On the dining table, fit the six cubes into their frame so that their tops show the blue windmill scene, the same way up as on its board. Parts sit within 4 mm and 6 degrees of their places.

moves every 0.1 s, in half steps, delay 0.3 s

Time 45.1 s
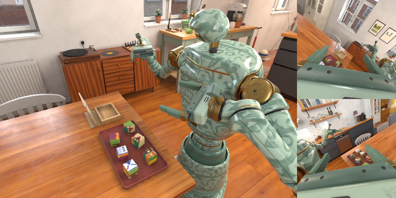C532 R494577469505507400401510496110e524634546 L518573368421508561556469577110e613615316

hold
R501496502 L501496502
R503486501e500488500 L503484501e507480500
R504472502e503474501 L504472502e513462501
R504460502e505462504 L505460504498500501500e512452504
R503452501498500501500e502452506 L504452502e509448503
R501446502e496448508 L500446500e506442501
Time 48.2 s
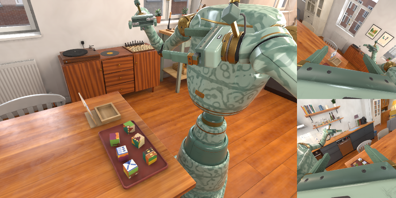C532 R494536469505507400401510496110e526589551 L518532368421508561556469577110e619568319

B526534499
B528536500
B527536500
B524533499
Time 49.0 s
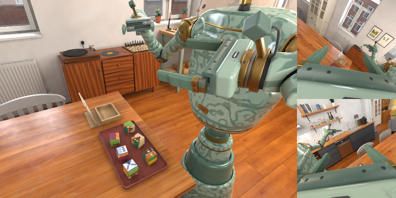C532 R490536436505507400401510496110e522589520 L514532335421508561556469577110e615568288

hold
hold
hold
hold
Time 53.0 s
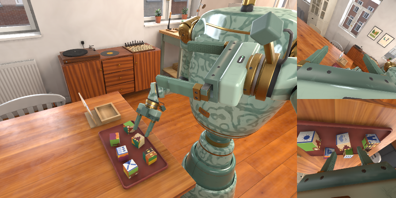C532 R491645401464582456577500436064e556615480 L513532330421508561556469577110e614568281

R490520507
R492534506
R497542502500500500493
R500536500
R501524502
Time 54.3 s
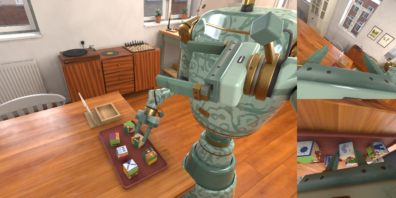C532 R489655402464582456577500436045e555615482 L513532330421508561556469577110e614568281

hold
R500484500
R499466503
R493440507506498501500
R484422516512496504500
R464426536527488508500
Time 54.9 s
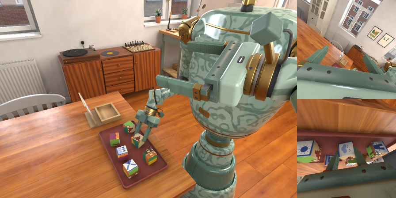C532 R489655402464582456577500436044e555615482 L513532330421508561556469577110e614568281

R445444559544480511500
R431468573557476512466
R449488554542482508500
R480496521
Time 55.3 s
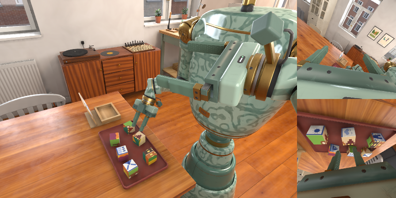C532 R485640406463585463580509441034e549616479 L513532330421508561556469577110e614568281

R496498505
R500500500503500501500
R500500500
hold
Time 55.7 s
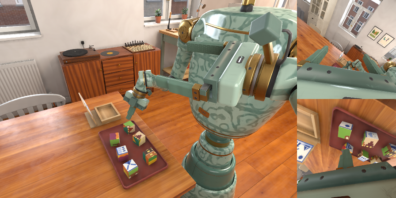C532 R475635416461590482586528457000e538615477 L513532330421508561556469577110e614568281

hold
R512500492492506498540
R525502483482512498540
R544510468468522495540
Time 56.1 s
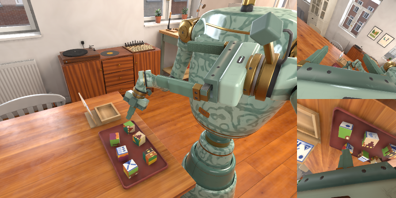C532 R475635416461590483585529457000e538615477 L513532330421508561556469577110e614568281

R559520458457530493525
R554536461459528494500
R542546469467520494500
R527540482479510495500
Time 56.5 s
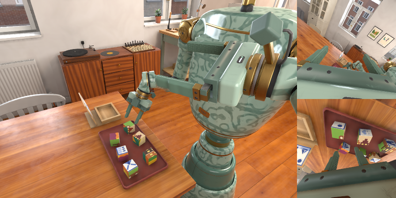C532 R481637412461588474581520445049e545616478 L513532330421508561556469577110e614568281

R512528492492504498500
R503514498
hold
hold
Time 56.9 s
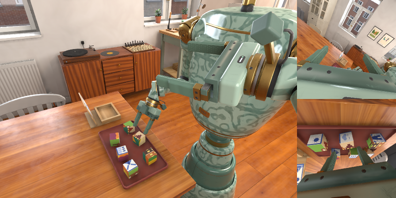C532 R490645406460582460571501430064e557615482 L513532330421508561556469577110e614568281

R500508500499500498500
R502518499
R502530499
R502538499500500500493
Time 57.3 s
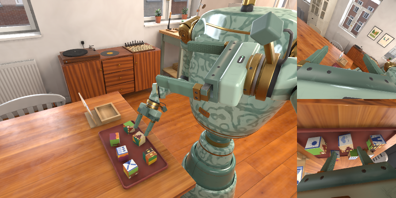C532 R490647405459582460571500429064e558614482 L513532330421508561556469577110e614568281

R500532500
R500520500
hold
hold
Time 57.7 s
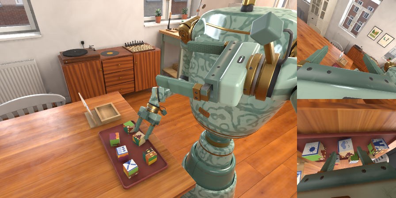C532 R491653405460582459571499429057e558614483 L513532330421508561556469577110e614568281

hold
R501500502500500500477
hold
R500500500
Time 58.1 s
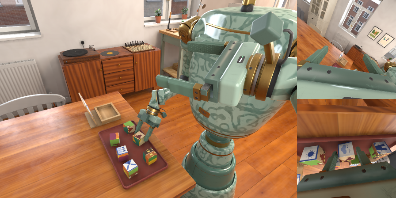C532 R491656405460582459571499429057e558614483 L513532330421508561556469577110e614568281

hold
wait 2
R500486500
R498466501
R493440507506498501500
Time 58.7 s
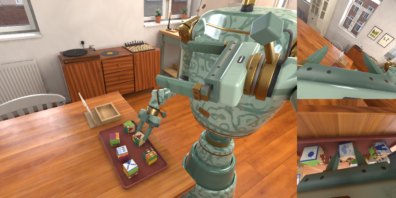C532 R491656405460582459571500429044e558614483 L513532330421508561556469577110e614568281

R484422516514494503500
R466424535529488507500
R445438554544480511500
R427464571557472512500
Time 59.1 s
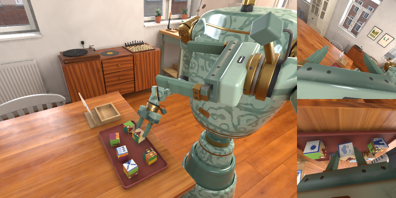C532 R490651405460582460571500430044e557614482 L513532330421508561556469577110e614568281

R415486581567468510500
R413494585571466505500
R413496585572464502500
R413498585571464498500
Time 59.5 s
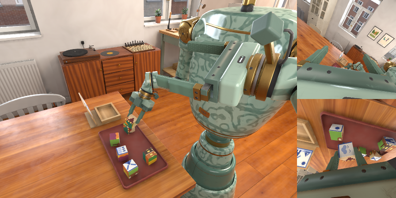C532 R479636416458589480580526446044e545616478 L513532330421508561556469577110e614568281

R414498587570466494500
R414498587570468489500
R414498584569470487500
R420498578565472485500e426450519
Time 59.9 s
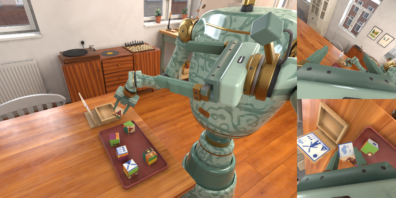C532 R460636435457589517589545490044e525612478 L513532330421508561556469577110e614568281

R426500572560476481500
R438504561551480483500
R450508551540484485500
R462514537530490487500
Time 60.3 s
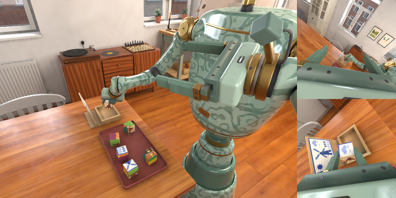C532 R441636454457575551590529532044e509602482 L513532330421508561556469577110e614568281

R474518525520494491500
R486516512512496497500
R496508505
R501504502500498500500
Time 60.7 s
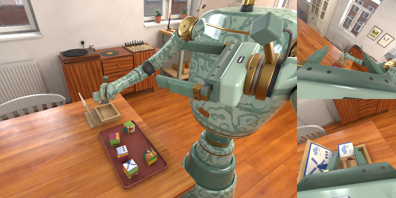C532 R430637465459561567588506548044e499595481 L513532330421508561556469577110e614568281

hold
hold
hold
R501504502499500498500
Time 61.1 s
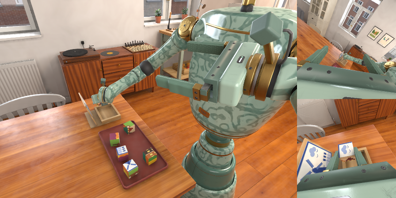C532 R427640467459557571586500550044e498594480 L513532330421508561556469577110e614568281

R502508503
R501514502497500499500
R501522502497498499500
R501526502
R501528502
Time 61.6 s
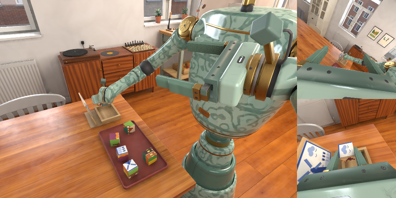C532 R427641468459558571586499550044e498594480 L513532330421508561556469577110e614568281

R500528500
R499528498
R497526499
R497522502
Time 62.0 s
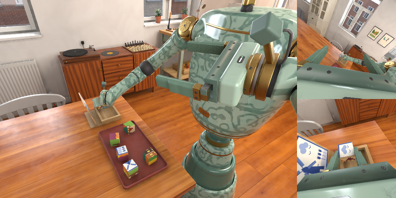C532 R427647468459559570586500551044e498594480 L513532330421508561556469577110e614568281

R498516501
R500510500
hold
R500502500
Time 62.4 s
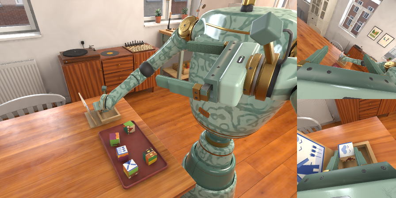C532 R426653468459559570586500551044e498595477 L513532330421508561556469577110e614568281

hold
hold
R500502500499500498510
R500502500499500498509
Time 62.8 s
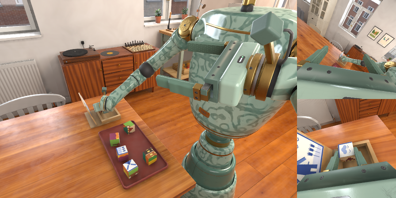C532 R426654468459559570586500551044e498595476 L513532330421508561556469577110e614568281

hold
hold
R503490501
R501476502
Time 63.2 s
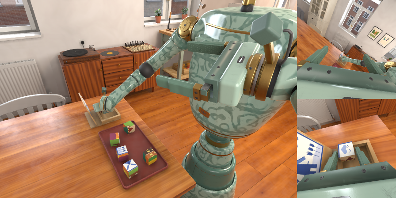C532 R426655468459559570586499551054e497595476 L513532330421508561556469577110e614568281

R500464500
R502456499
R507462488498496497511
R514480471498490489500
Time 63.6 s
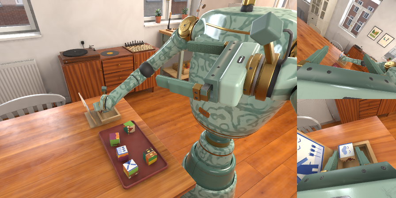C532 R426652468459559570586499551053e498595477 L513532330421508561556469577110e614568281

R528494445495482479500e502502496
R542500416492472470500e503506491
R552500398489462466500
R557500387488456465500
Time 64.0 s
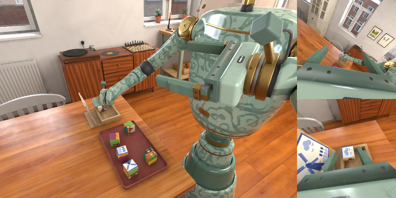C532 R428645465459561567584497554064e498595480 L513532330421508561556469577110e614568281

R557498384487454466500
R557498384486452468500
R557500384487448473500
R559502383486446476500
